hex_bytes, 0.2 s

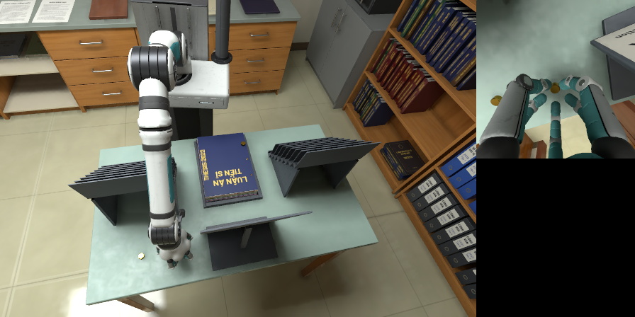R -135 941 248, 2 100 5, 45 3 -89, 33, tips 0 -24 146, 23 -8 147, 15 20 147, -15 20 147, -23 -8 147. Base. Camera 978, 6 82 57, 100 -8 0

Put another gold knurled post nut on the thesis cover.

7F380A8B67EE8067FDC9F800800800800800800800800800800800800800800800800800800
